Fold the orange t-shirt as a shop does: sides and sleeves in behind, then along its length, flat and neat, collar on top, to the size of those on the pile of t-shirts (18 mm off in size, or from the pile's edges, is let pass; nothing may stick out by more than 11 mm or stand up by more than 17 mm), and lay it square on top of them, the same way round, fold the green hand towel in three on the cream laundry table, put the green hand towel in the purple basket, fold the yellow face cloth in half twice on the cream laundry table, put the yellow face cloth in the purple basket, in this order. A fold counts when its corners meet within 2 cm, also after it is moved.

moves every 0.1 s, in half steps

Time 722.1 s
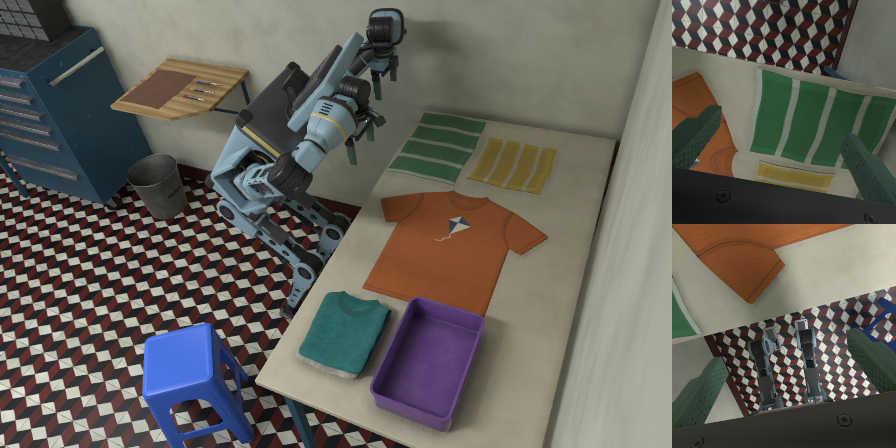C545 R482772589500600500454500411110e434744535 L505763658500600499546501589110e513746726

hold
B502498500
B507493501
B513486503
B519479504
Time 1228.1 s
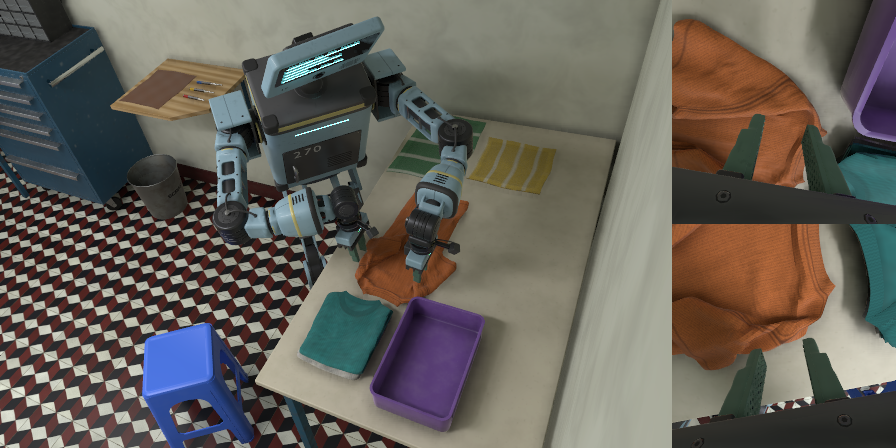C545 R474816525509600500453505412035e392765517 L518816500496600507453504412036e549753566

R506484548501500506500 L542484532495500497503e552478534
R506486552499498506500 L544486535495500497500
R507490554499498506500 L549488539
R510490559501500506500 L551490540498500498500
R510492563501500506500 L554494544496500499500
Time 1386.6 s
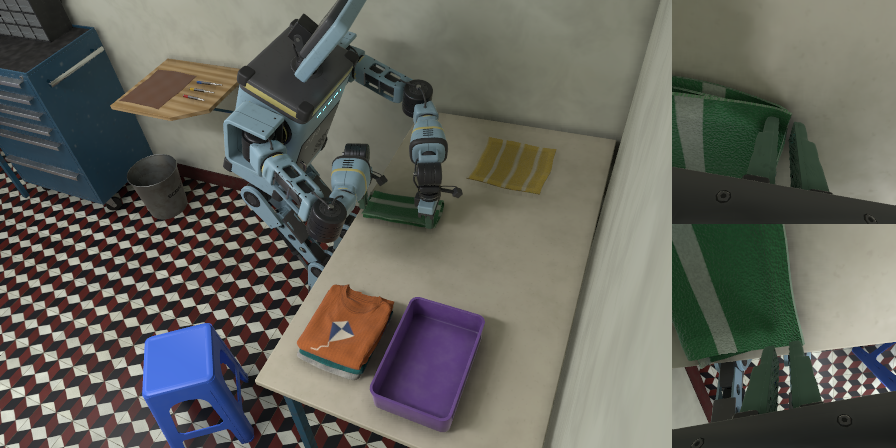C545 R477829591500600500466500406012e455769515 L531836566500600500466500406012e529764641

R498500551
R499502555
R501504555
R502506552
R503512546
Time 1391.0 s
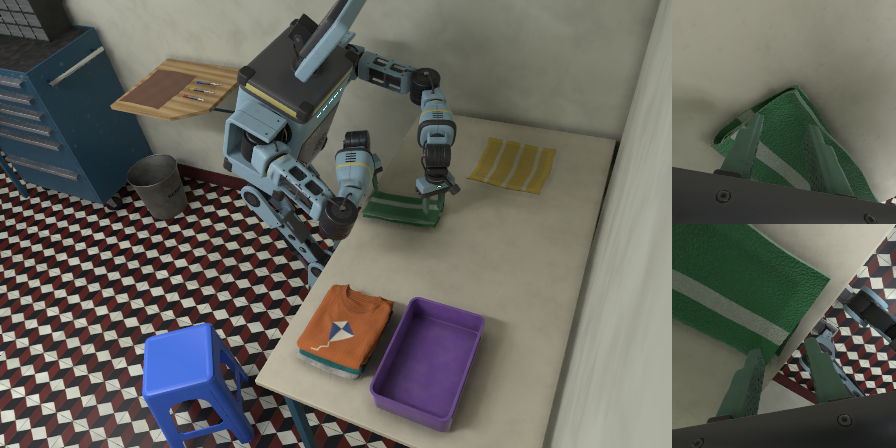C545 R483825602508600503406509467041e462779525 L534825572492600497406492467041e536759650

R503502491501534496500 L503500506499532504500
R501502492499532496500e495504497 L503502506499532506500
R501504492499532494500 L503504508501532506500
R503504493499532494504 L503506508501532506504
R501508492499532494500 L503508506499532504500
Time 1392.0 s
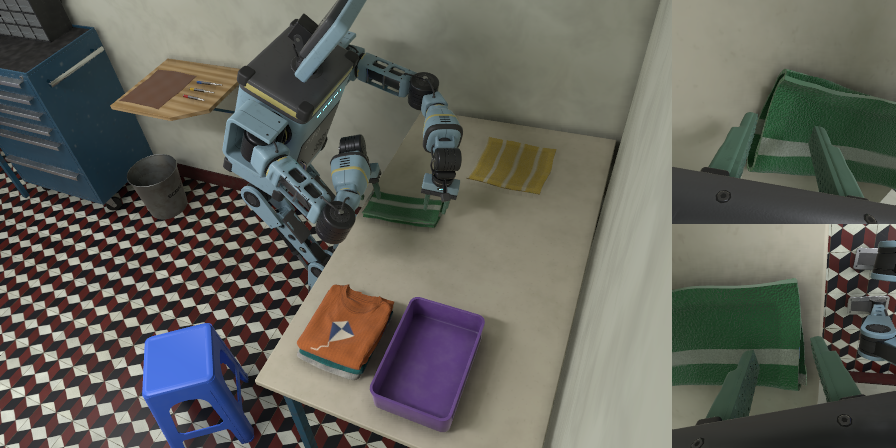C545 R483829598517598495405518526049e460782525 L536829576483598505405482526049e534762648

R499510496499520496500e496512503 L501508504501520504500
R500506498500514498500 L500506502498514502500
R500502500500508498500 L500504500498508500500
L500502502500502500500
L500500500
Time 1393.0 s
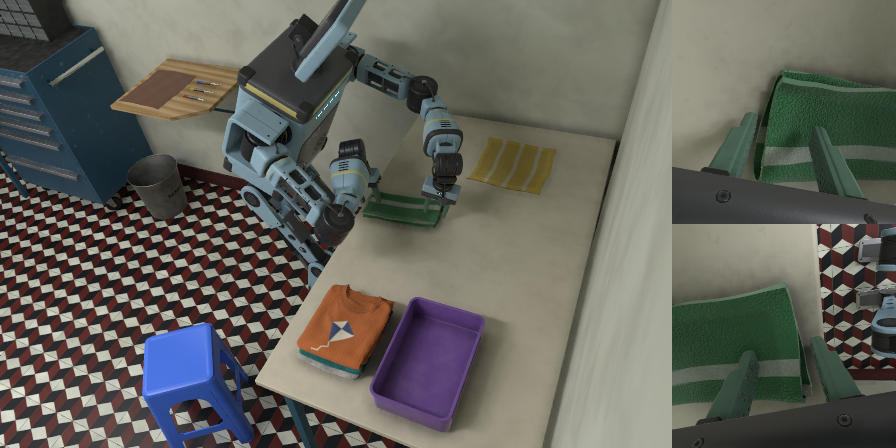C545 R483834598518598493408520535049e458785526 L536834576482598507408481535049e533764647

R500524498 L502522500
R500518500 L502518500
R500512500 L500514500
R500508500 L498508500
R500504500500500500495 L498504500500500500495
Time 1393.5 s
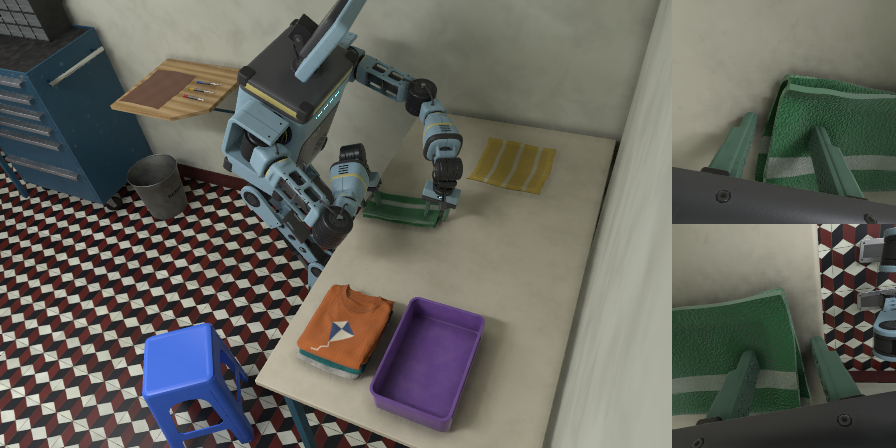C545 R483838598519598493408520535049e457787526 L536837577482598507408481535049e532767647

R502502500500500498500 L498502500500500502500
R506502499499500496490 L496500501503500506490
R508502497497500494500 L494498501503500508500
R508500497497500494493 L492500503503500506493
R508502497497500492500 L494500503501500506500
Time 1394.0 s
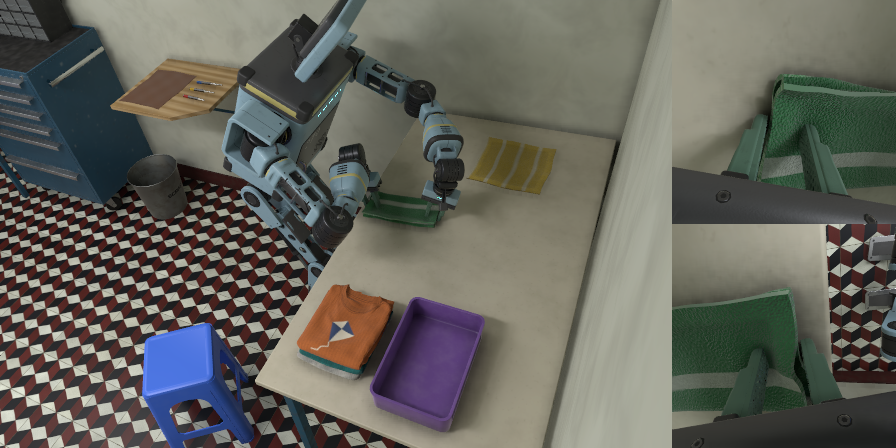C545 R485838597523597491409524534032e457787526 L534837577477597509409476534031e531767646

R506502497497500492494 L494500503501500506494
R506502497497500494500 L494500503503500506500
R508500497497500494494 L492502503503500508494
R510502496499500494500 L492502501503500506500
R508502497499500496493 L494502503503500504493
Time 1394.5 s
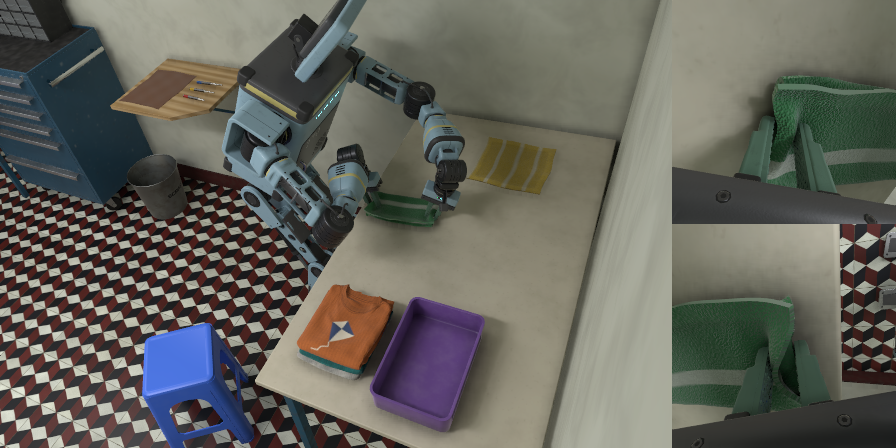C545 R487838597529595490411530534016e457787526 L533837578472595511411470534015e530768645

R506502497499500496500 L494502503501500504500
R506502497500500498492 L494502503501500504492
R506502497500502500492 L494502501500500502492
R504504497500502500494 L496502501500500500494
R502502500500500500494 L498502500500500500494
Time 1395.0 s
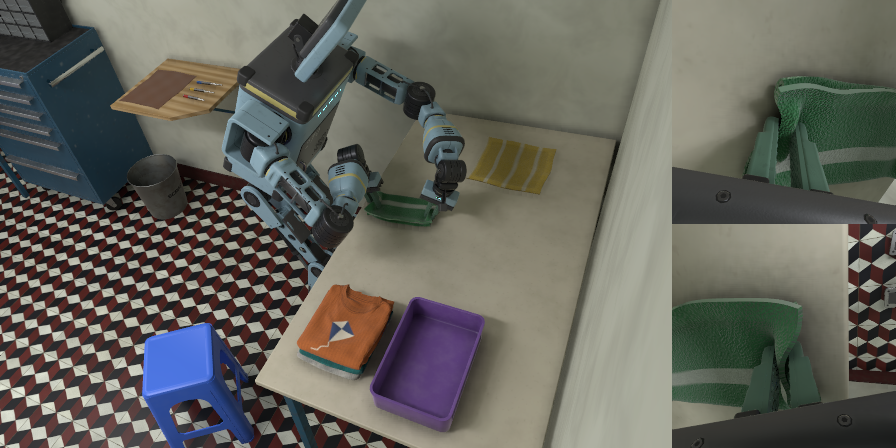C545 R488838596530595489412532534010e457786526 L531837578470595511411468533012e530769645

R500502500500500500495 L500500500500500500494
R500502500500500500495
R500502500500500500495
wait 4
R500496500 L500496502
R500488500 L500488500
R502478498 L502478500
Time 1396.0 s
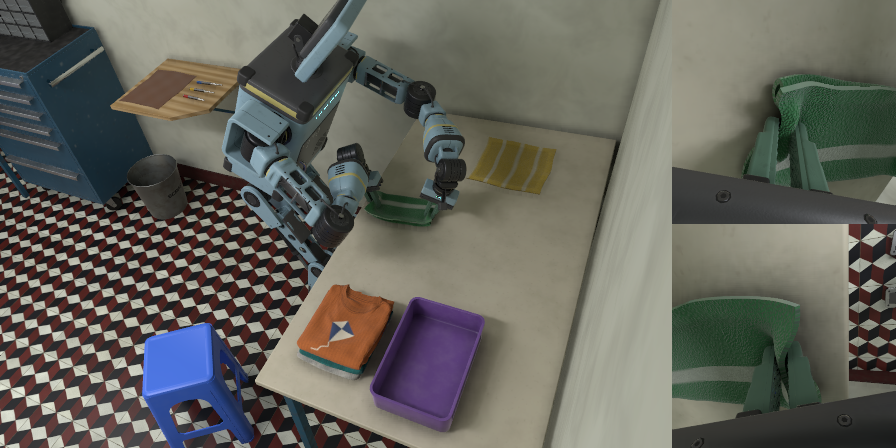C545 R488836596530595489412532534009e458786526 L531836578470595511411468533012e531768645

R504470497e517468495 L504470497
R505466493500498500500e523450490 L506464497
R505464491498496502500e514456488 L507462495500496500500
R504462485500494502500e501466484 L510464496502494500500
R505466483500492500500 L509466494502492500500
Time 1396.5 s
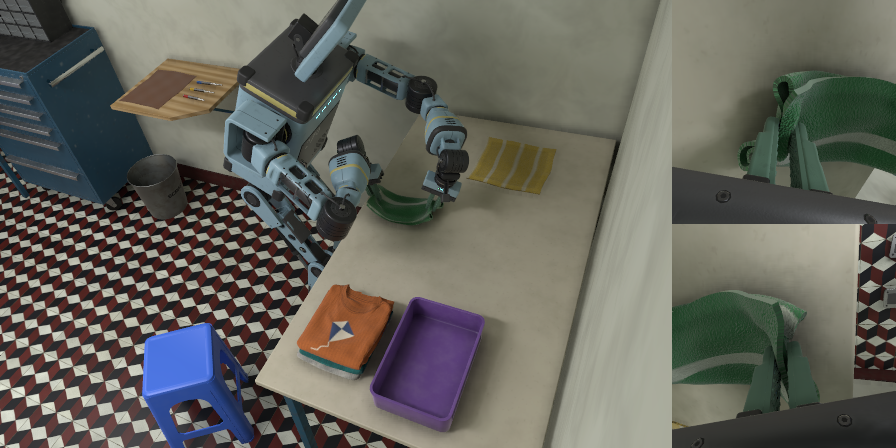C545 R489827594530595490411532532009e461776523 L533826577470595510410468531012e532763646

R502482489500494500500 L505482495
hold
R500500500 L500500502
hold
hold
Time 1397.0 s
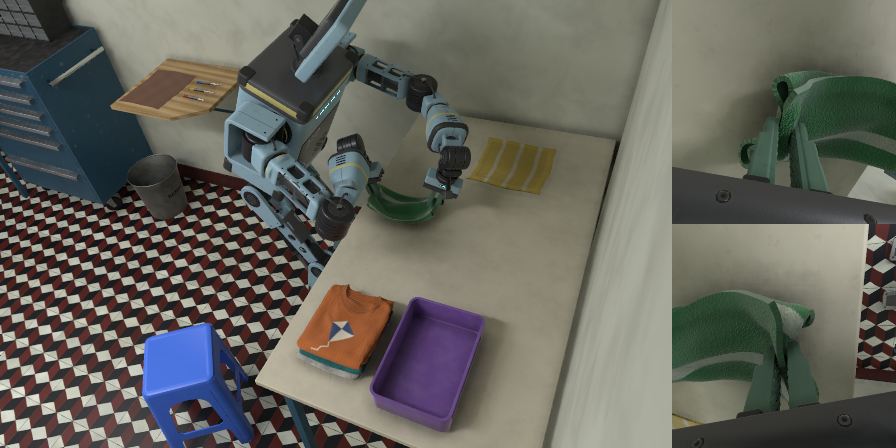C545 R489824593530595490410532529008e460774521 L534824577470595510410468529012e533762645

hold
R501492494500496500500 L504490501500496498500
R502480489500490502500 L511480502500492498500
R501468484500486502500 L517470503498486498500
R502462477500482502500 L519464503500482498500
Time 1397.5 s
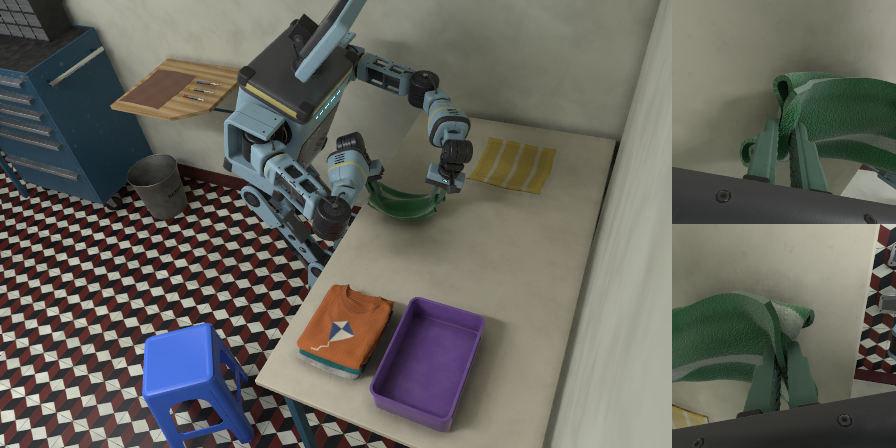C545 R490819590530595493408531522008e458771518 L536819578470595507407470522012e534760647

R503462469501480504500 L518462501500480498500
R506466465501478504500 L517466495500478498500
R508472460500476502500 L519472493500476498500
R509476456500476502500 L517476491502478498500
R512478451500476502500 L516478487502478498500
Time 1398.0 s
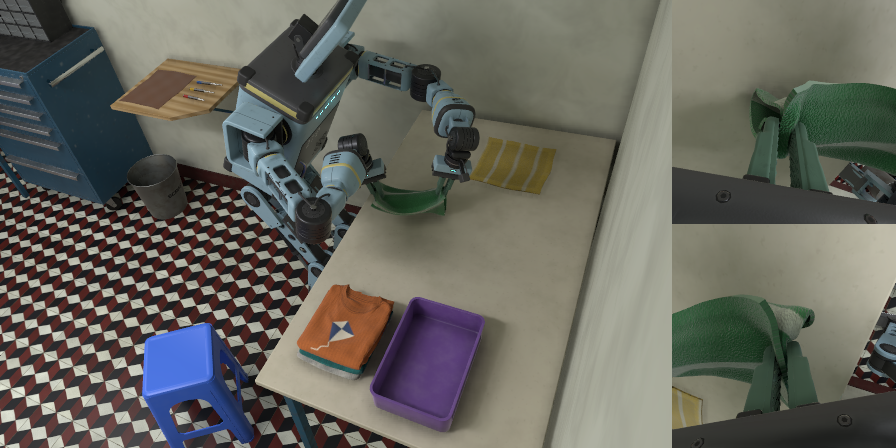C545 R492811579529596500404529502008e448761508 L541811576471596501404471502012e536755649

R514480449500478502500 L514480486500476498500
R516482447498478502500 L514482488500476498500
R518482446498476502500 L516482489500476498500
R517484444500476502500 L516484487500476498500
R519486444500476502500 L514486486500478498500
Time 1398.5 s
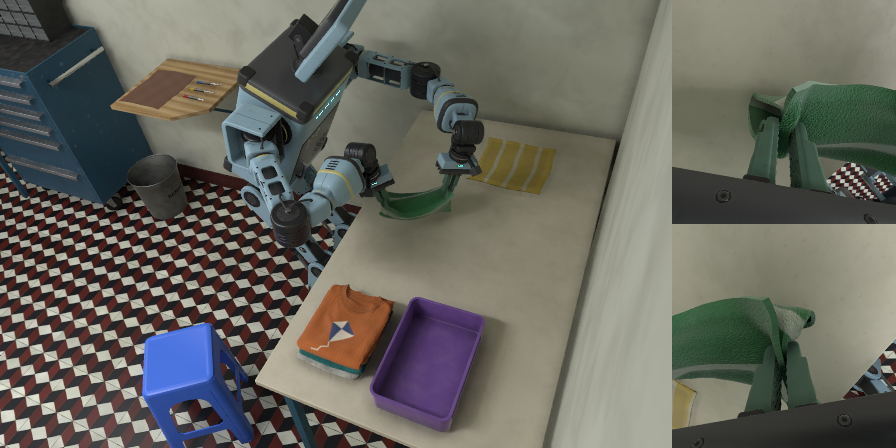C545 R497806564527596506406528481007e434756501 L545806572473596494406473480012e536752649

R521488444500476502500e464482488 L512488486500478498500
R521488444498476502500e472480490 L512490488502476498500
R522490446498476502500 L512492488502476500500
R522492448500476502500 L510494488500478500500
R524492449500476500500 L508490487500478498500
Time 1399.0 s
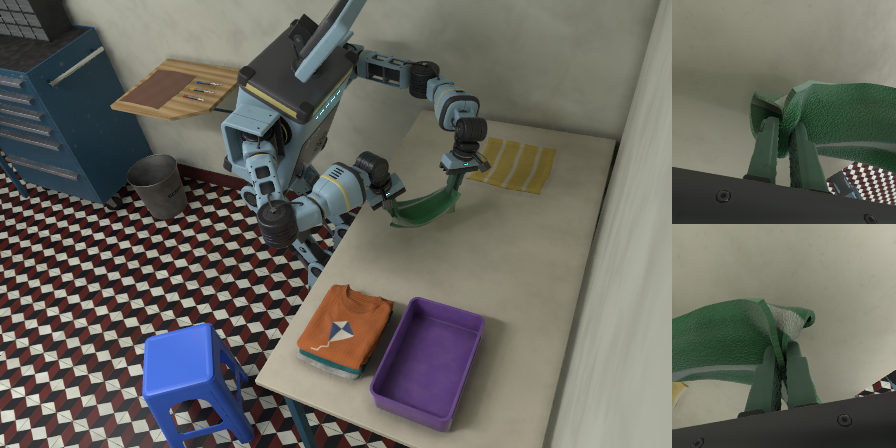C545 R503804549524596511412526461007e427752499 L548803569476596489412474460012e535751647

R523494454498474500500 L506494489500476498500
R523494456498474500500 L506494489500476498500
R525494455500476500500 L506496489502476500500
R525496455500476500500 L504496489502478500500
R525498455498476500500 L502496488500478500500
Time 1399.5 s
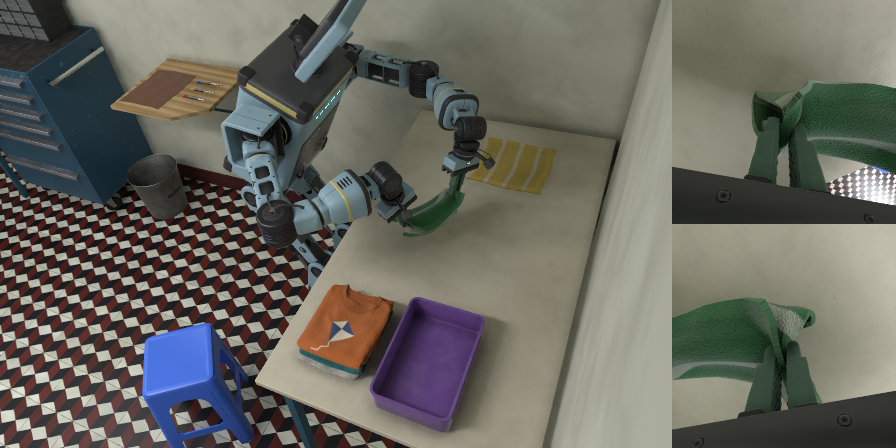C545 R510802537521597516423526441007e427752499 L550802566480597485423475441011e535750646

R527496457498476500500 L504496487500476500500
R528496459498476500500 L504496485502476500500
R527496457498476500500 L502498486502476498500
R529496457500476500500 L499498484500476498500
R530496459500476500500 L499496484500478500500
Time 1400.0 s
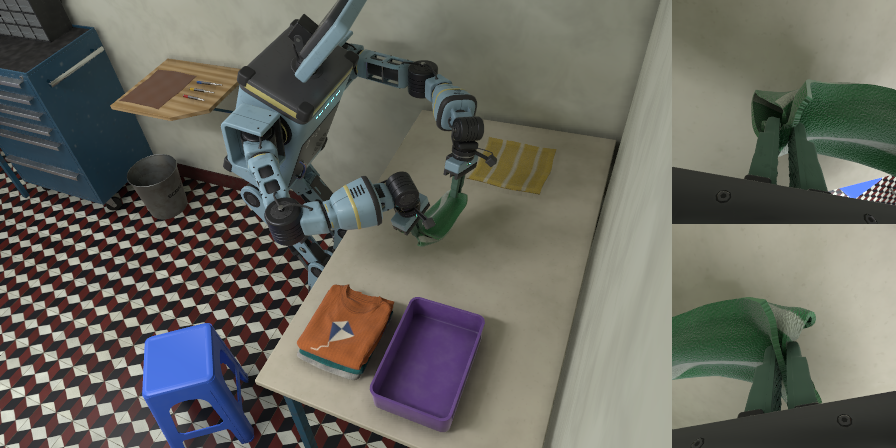C545 R518801525516597520438526426007e432752500 L550801561484597481439475425010e534749645

R530496459498476500500 L499496484500478500500
R530496459498476500500 L499498484502476500500
R532498458498476500500e537490514 L497498484502476500500
R534500460498476500500 L495498483500478498500
R534498462500476500500 L495498485500478498500
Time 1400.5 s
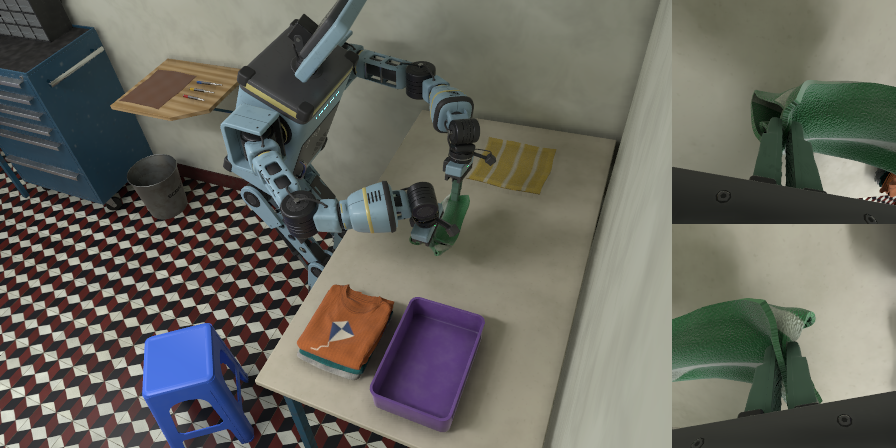C545 R527801514511597522456525414007e442751504 L549800557489597478456476414006e532748642

R531498465500478500500 L498500486500478500500
R527498469498480498500 L496500487502480500500
R522500476498484498500 L496500488502486500490
R515500483498488500500 L497498492500490500500
R509500490 L500500498500494500500
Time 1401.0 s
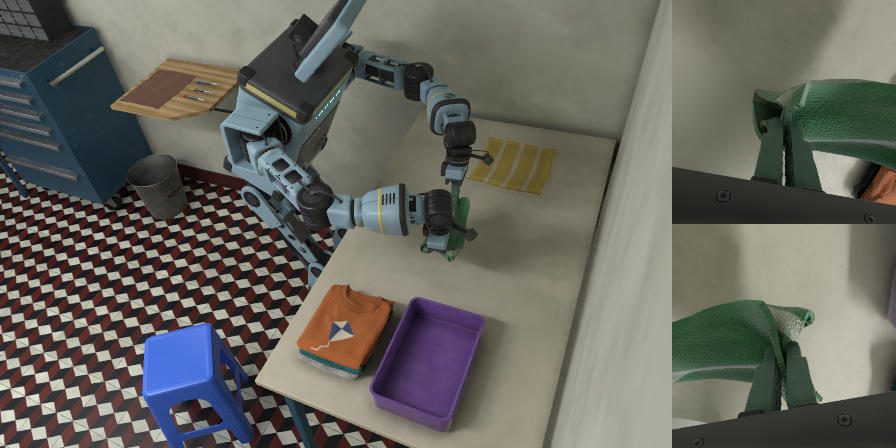C545 R533801508507597523469525408007e453750510 L548800554492597477469476408005e530747640

hold
hold
hold
hold
hold
R500494502 L500496502
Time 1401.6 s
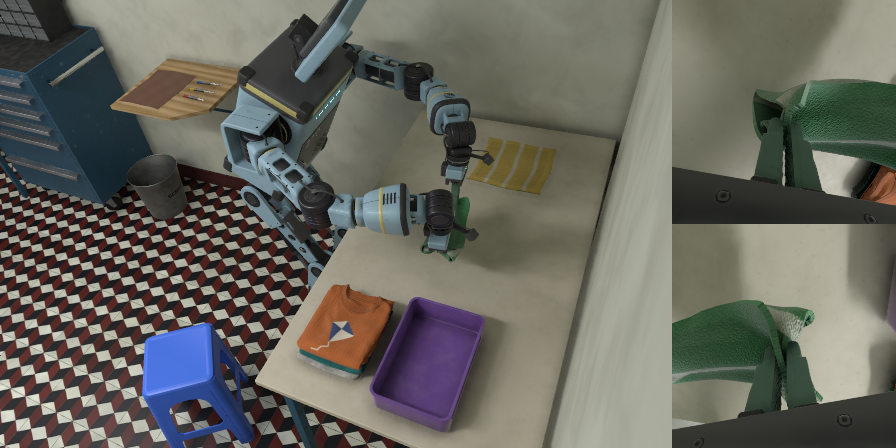C545 R533801508507597523469524408007e453750510 L549800554492597477469476408005e530747640

R501490504 L501492504
R503486506500498498500 L501486508
R503482508 L504482510500498500500
R504478510500498500500 L504478510
R504478510 L504476510e506480509
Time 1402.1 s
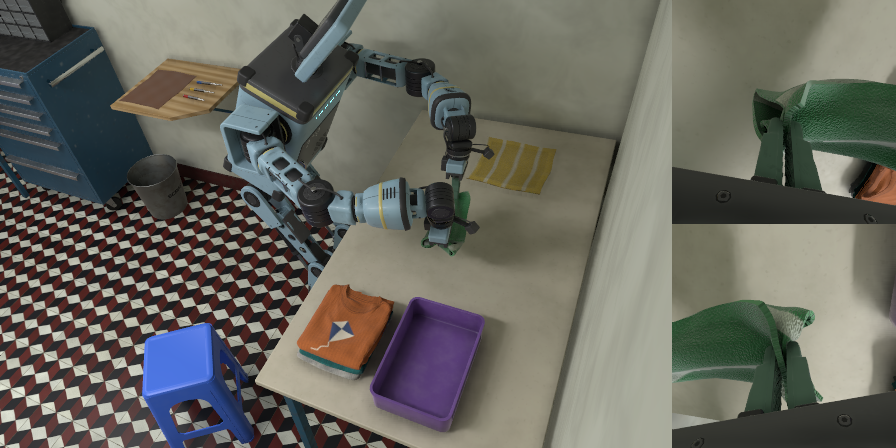C545 R534796510508597523470525408007e454748510 L549796556493597477470476408005e532745642

R506478509 L504476510
R506478509 L502478510500498500500
R504480510500498500500 L502480510
R504480510 L504480510
R503484508498498500500 L503484508
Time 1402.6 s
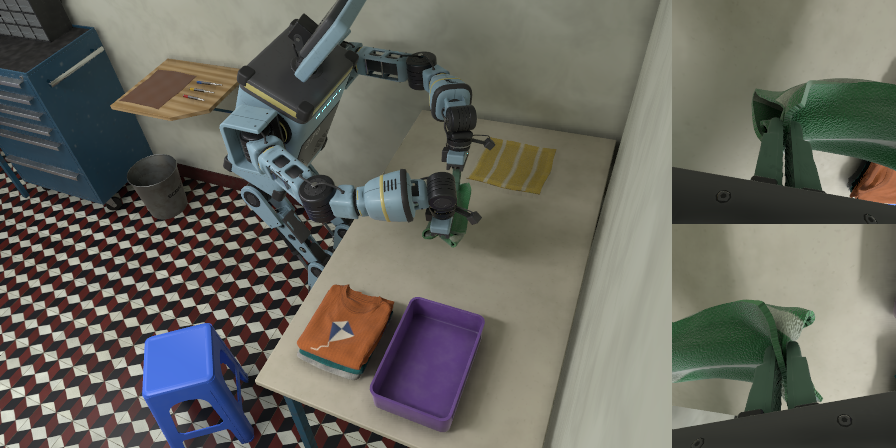C545 R535790512507597523470525408007e455745511 L550790558493597476470475408005e534741645

R503490504 L501490504502498500500
R500496502 L500494502
R500498500
hold
hold
hold
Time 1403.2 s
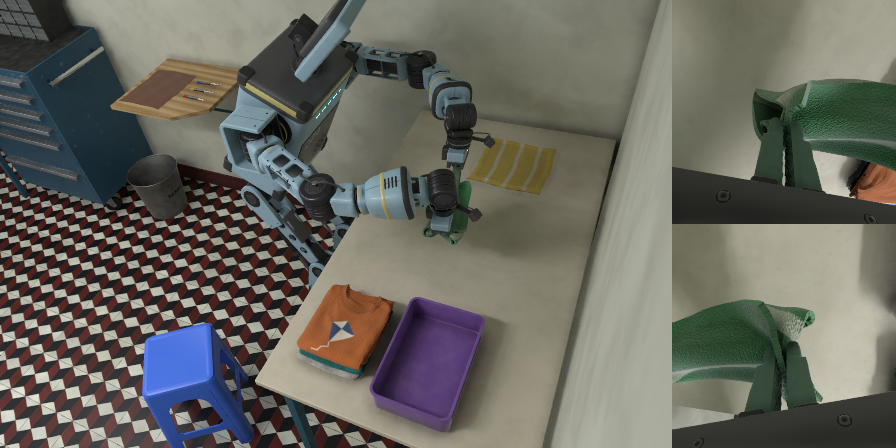C545 R536789513507597523471524407007e455745512 L550789559493597477471476407005e534740645

hold
B501497499
B503493498
B505489497
B507485496
B509482495
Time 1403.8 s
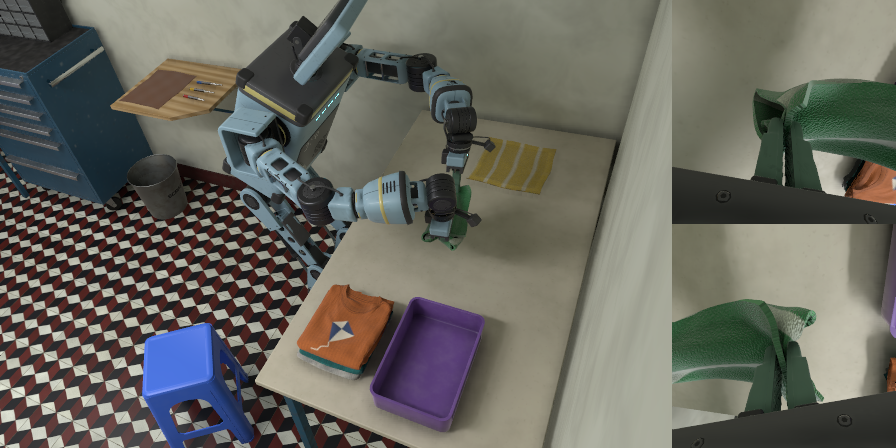C545 R534789507507597523470524408007e454745507 L549789553493597477470476408005e533740639

B510478494
B511474493
B513471492
B514469491
B515467490
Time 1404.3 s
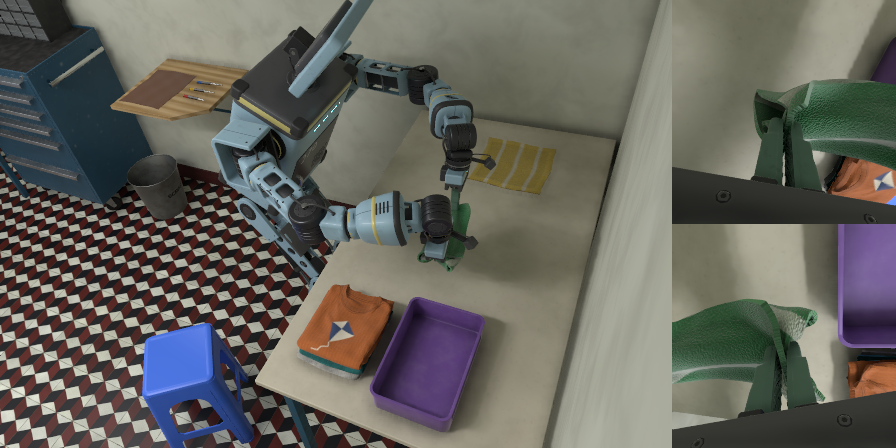C545 R529789488508597523467524409007e449745490 L545789533493597477467476409005e532740620

B516465490
B516463490
B517462489
B517462489
B517462489
